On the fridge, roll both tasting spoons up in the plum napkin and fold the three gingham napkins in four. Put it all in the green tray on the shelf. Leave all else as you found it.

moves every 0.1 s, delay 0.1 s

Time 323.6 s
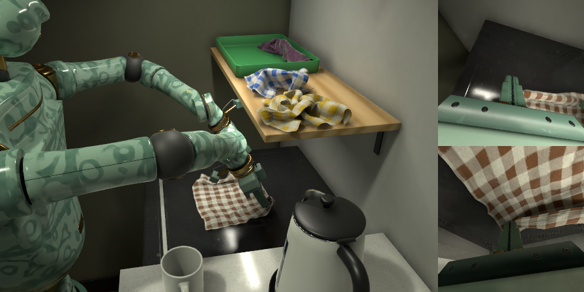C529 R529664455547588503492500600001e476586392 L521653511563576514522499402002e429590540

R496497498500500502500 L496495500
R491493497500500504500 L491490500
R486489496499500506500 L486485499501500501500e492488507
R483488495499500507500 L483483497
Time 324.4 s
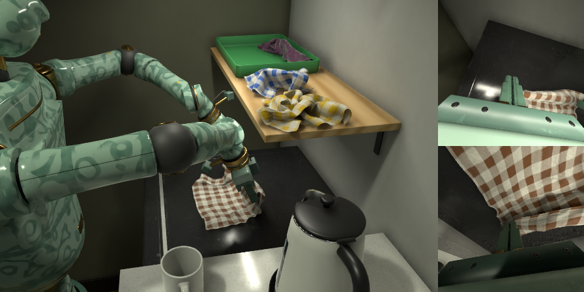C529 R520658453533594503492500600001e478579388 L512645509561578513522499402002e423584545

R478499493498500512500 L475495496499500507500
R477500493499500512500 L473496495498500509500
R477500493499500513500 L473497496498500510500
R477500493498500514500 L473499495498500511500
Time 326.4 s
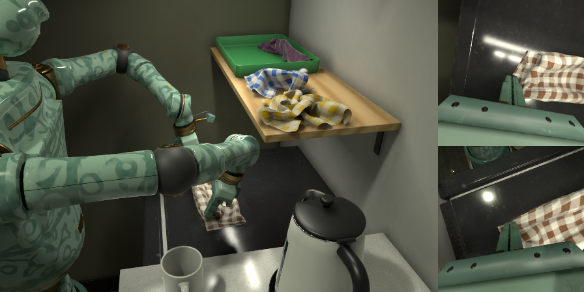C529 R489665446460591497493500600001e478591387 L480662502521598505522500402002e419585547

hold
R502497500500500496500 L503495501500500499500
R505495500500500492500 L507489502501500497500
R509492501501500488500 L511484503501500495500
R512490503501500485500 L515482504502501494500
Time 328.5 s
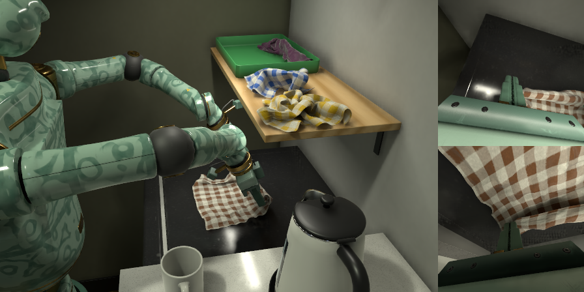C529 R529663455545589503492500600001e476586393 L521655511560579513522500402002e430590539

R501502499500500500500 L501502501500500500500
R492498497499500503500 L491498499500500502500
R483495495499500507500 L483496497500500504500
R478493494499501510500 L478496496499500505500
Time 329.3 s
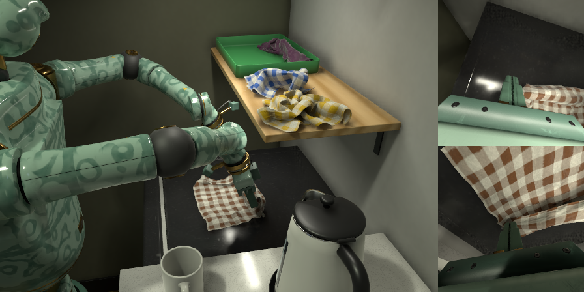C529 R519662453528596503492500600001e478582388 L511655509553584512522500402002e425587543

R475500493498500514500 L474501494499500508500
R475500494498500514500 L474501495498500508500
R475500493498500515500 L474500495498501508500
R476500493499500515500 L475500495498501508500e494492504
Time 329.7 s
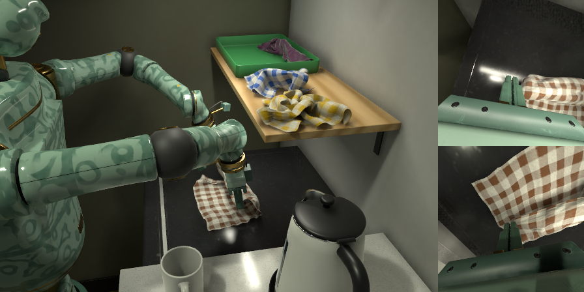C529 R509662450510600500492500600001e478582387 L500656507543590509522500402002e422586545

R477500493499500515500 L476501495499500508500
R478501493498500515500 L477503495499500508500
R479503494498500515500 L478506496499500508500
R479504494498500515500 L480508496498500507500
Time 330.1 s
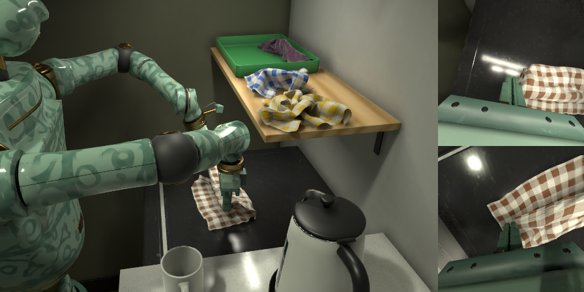C529 R500662448489599499492500600001e479584386 L491657505534594507522500402002e421584546

R481505494498500514500 L482508497499500506500
R485504495499500512500 L484508497499500505500
R488504496499500509500 L488507498499500504500
R492503497499500507500 L492505499500500503500
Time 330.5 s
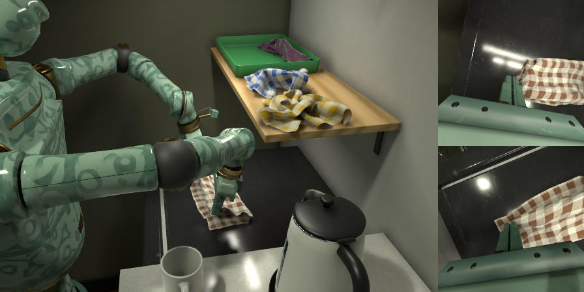C529 R493664446471596498492500600001e478588386 L484660503526596505522499402002e420584547

R496501498 L496502499
L498500500500501501500
R499500499
R499500499
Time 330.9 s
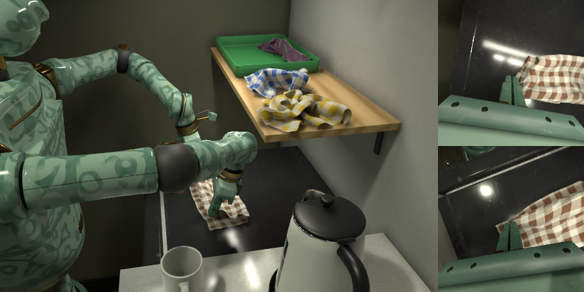C529 R491665446466594498492500600001e478589387 L483661503524597505522500402002e420585547

hold
R499501498 L498502500501500498500
R499502497 L497504499502500496500
R498503497 L495506498502500494500
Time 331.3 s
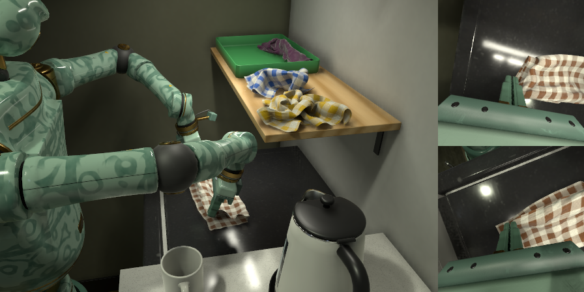C529 R491665446466594498492500600001e478589386 L482662503526596506522500402002e419585547

R497504497 L494508498502500493500
R497505497 L494510497501500494500
R498505496 L494510497501501495500
R498505496 L495510497502501495500
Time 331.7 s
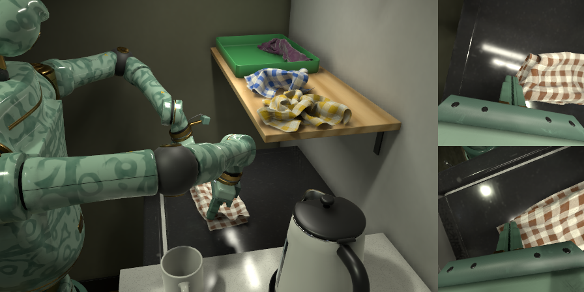C529 R490667445466594498492500600001e478590385 L480665502534594507522500402002e417588548

R498506497 L495510497501500495500
R499506498 L495510498501500497500
R499505498 L496509498501500498500
R499504498 L497507498
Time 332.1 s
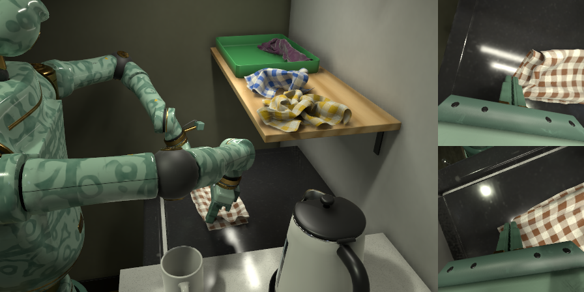C529 R490669445466594498492500600001e478591385 L479669501539592509522500402002e416592548

R499503498 L498504499500500499500
L499502500
hold
hold
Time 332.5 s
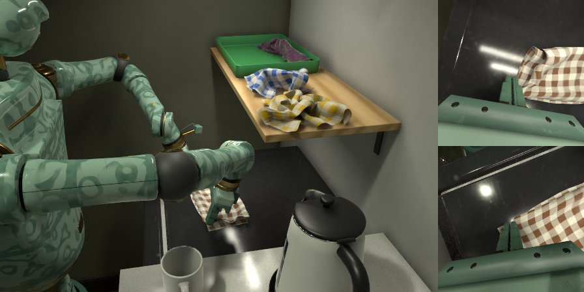C529 R490670444466594498492500600001e478592385 L478671500540591509522499402002e416592548

hold
R500501497500500500510 L499500501501500500510
R500501496 L499500502501500500508
R500500496 L499500502
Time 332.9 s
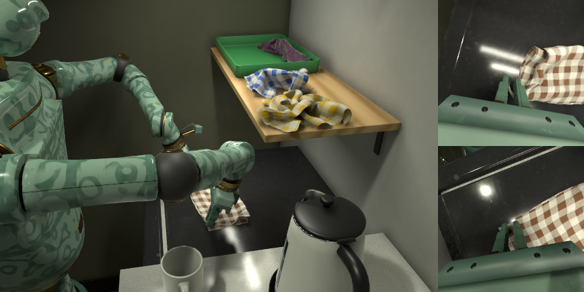C529 R490671443466594498493500600012e479592384 L478671501540591509522500402010e416593548

R500499497500500500505 L499500503500500500505
R500500497 L499500503
R499500497500500500506 L499499502500500500504
R499500496 L499499502
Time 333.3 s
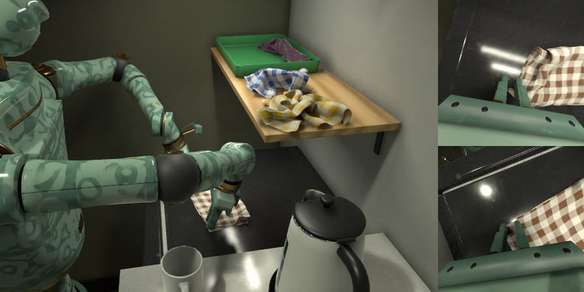C529 R490671442466594498493500600023e479592383 L478671502540591509522500402019e415592549

R500499496500500500505 L499499502500500500505
R500499496 L499500502
R500500497 L499500502
R500500498
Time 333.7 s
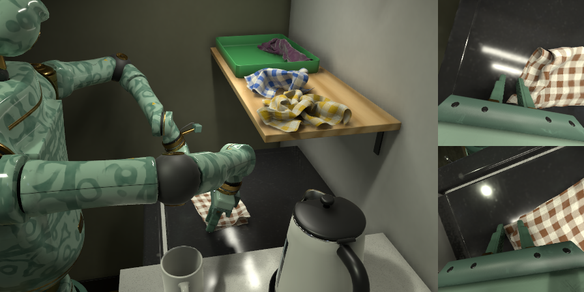C529 R490670441466594498493500600028e479591381 L478671503540591509522500402024e414592549

hold
hold
hold
R499493499 L499492501
R500486498500500499500 L498484502500500500503
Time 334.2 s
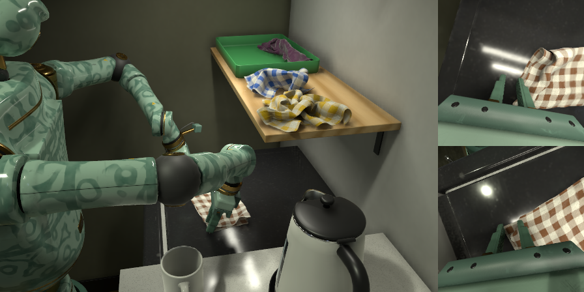C529 R490670440466594498493500600028e480591381 L477670503540591509522500402024e414592550

R500479497500500497500 L497477502500500500503
R500476497500500495500 L497474501
R499476499501500493500 L497474498
R499478500501500491500 L496477495e500485501
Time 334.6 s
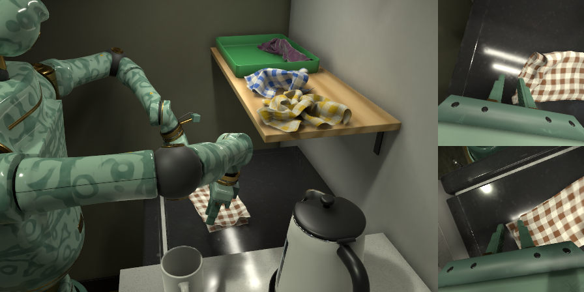C529 R490661440473596498493500600028e481583376 L476660503540591509522500402027e411587551

R499481500501500489500 L497480493e501486501
R499484499501500489500 L497484492
R499488499501500490500 L497488492
R499492500501500492500 L498492494
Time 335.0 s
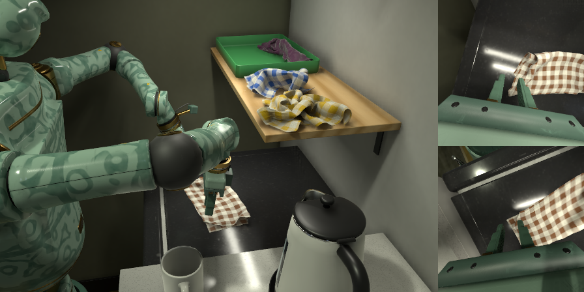C529 R490654439488599499493500600028e481576372 L475653500540591509522500402027e412583551

R499496500500500496500
L500499499
hold
hold
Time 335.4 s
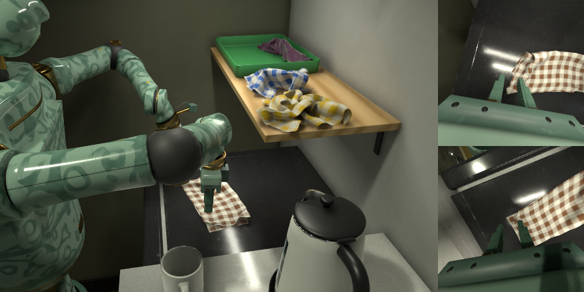C529 R490653439492600499493500600028e481574372 L475653500540591509522500402027e413582551

R507502504500499497500 L504502498500498500494
R514504510501497494500 L510504497500496500486
R519508515501495491500 L515509496500494500500
R521511517501494490500 L517513495500493500494
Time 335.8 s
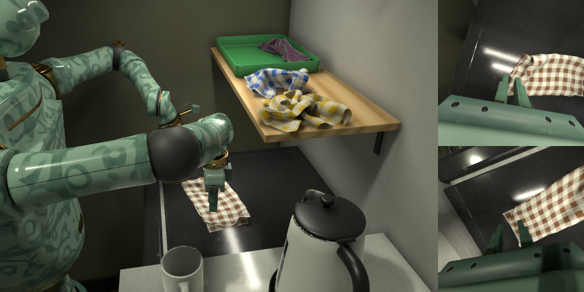C529 R495655443499600500489500599028e481575376 L479655499539591511527500404013e417583548

R520513517501493490500 L517516495500493500500
R516515516502492491500 L515518495500494499500
R511517512502491493500 L511519495500495499500
R507517509501492495500 L508518495500496500500
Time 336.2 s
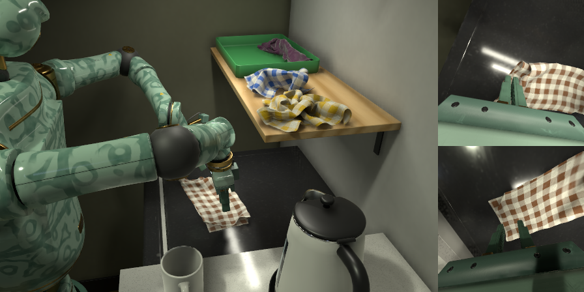C529 R502662449511599502477500597028e479580383 L485662497538591515536500407004e425587543

R504514506501494497500 L506514496
R502511505501495498500 L503511497499499500500
R501508502500497499500 L501507499499499499500
R500506500 L500505499
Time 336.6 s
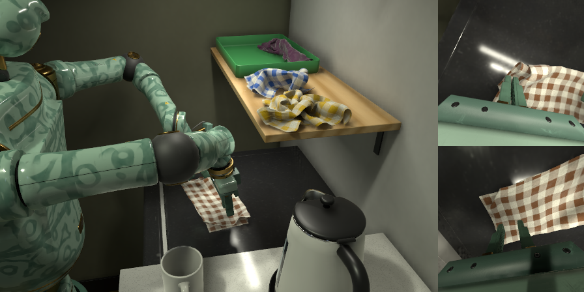C529 R503667452513599504470500596028e479583385 L487668495538591515538500408004e427590541

R500506500 L500506500
R500508500 L500507500
R499508500 L500507500
R499507499 L499506500501500500497
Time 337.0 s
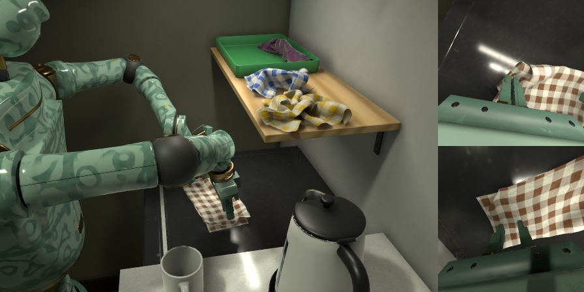C529 R503670452513599504470500595028e479585385 L487670495538591515538499408004e427592541

R499505499 L499505500
R500503500 L499503499500500500507
L499503500
R500501500
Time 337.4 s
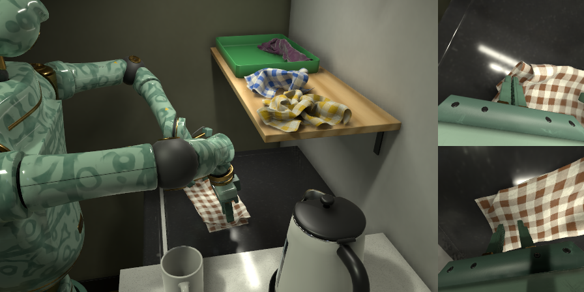C529 R503671451514599504470500595028e479586386 L487671495538591516538500408003e428593540

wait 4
R500502500
R500503500
L499502502
L498502503
L498502505
L498502506
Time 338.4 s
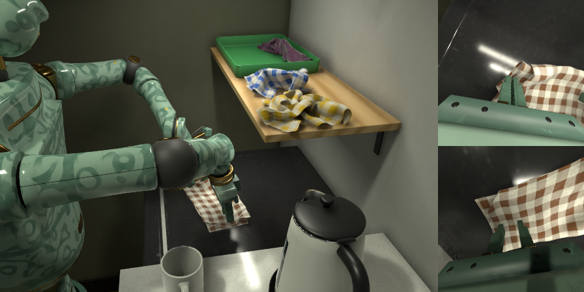C529 R503671451514599504470500595028e479586386 L487671496538591516538500408004e427593541

L498502507
L497503508
L497503508
L497502508
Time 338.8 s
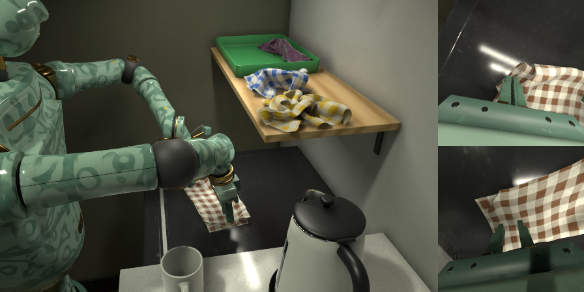C529 R503671451514599504470500595028e479586386 L486671498539591515538500408004e425592543

L497502508
L498503508
L498503507
L498502506
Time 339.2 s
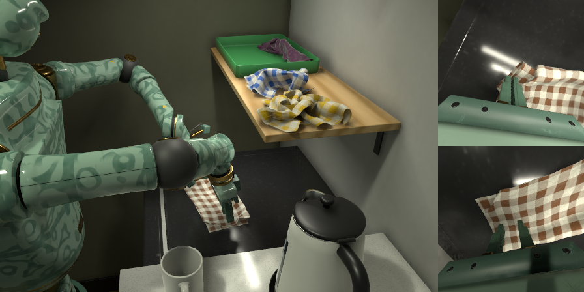C529 R503671451514599504470500595028e479586386 L485671501539591515538500408004e423592544

L498502505
L498503504
hold
hold
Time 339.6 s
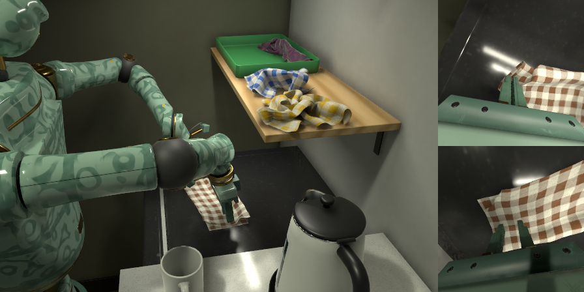C529 R503671451514599504470500595028e479586386 L485671502539591515538500408004e422592545

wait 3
R499494499 L499494502
R499484498 L499486501500500501509
R498474496 L500476497500500500500
R495470491 L500471493501500499510
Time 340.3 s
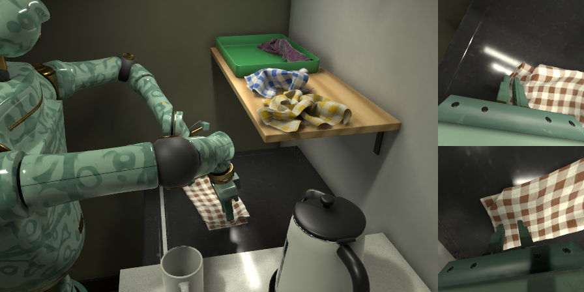C529 R503667451513599504470500595028e479582384 L485668503538591515538500408013e421589546

R491470481 L502470486
R489473474 L504473479501500499511
R489475470 L506478474501500498500
R490476468 L506484474501499497512
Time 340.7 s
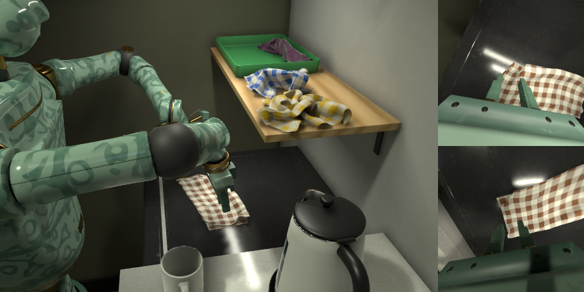C529 R499656443514599504470500595028e481572373 L486656496540590516538500408034e426584543

R492476468 L507489475e520491484
R494476469 L507493475501499498512
R495477469500500500500 L509495475501499498500
R495478469 L509498474501499498506
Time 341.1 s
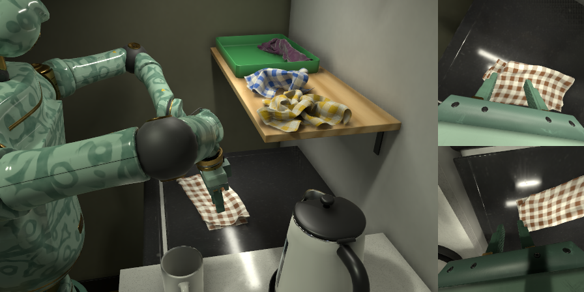C529 R496646430514599504470500595028e479563359 L489652485542589518539500408058e434581535

R494482470 L508499476501500497500
R495485474 L507501479501500497503
R496490480 L506501485
R497493486 L504501489500500499500
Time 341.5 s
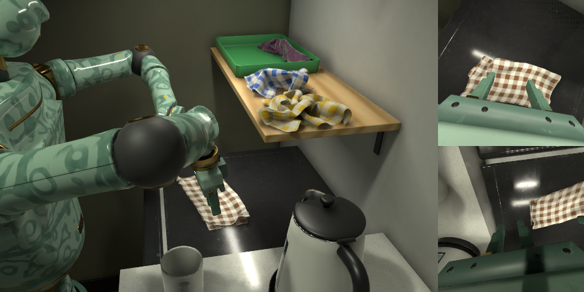C529 R494639418514599504470500595028e477559347 L492652476545587520540500408067e441582527

R498496493 L502501494500500499500
hold
hold
hold
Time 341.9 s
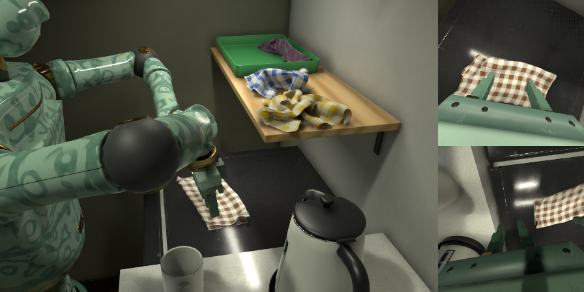C529 R494637415514599504470500595028e476558345 L493652474546586520540500408067e442582526

hold
L500505500
L501511500
L501517499
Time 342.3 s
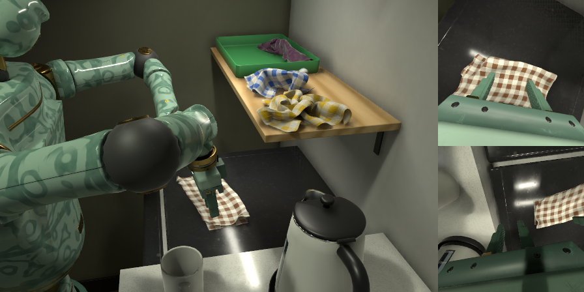C529 R494637415514599504470500595028e476558345 L494655474546586520540500408067e442583526

L501521499500500500497
L501524499
L501524499
L501521499
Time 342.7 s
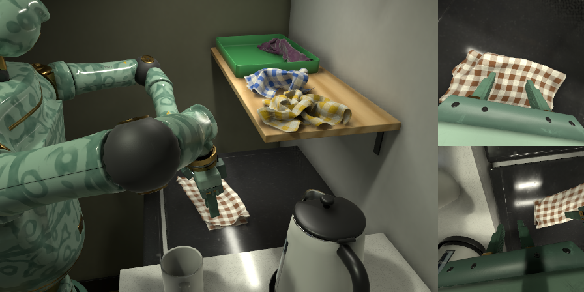C529 R494637416514599504470500595028e476558346 L494664474546587520540500408064e443590524

L501518499
L501513499
L500509500
L499505500
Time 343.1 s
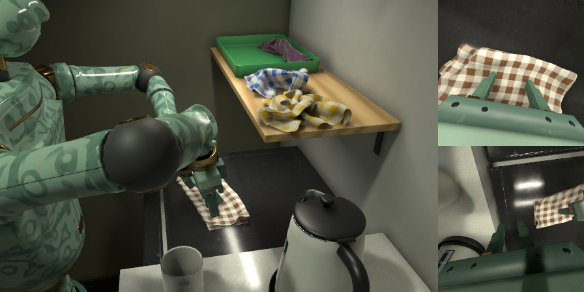C529 R494637416514599504470500595028e476558346 L495670473546587520540500408064e443594523

hold
hold
L500501500
L500503500500500500493
hold
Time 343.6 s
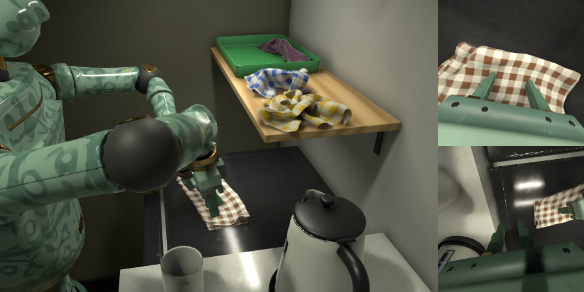C529 R494637416514599504470500595028e476558346 L495671473546586520540500408062e443595523

hold
hold
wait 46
L499502500500500500490
L499502500500500500490
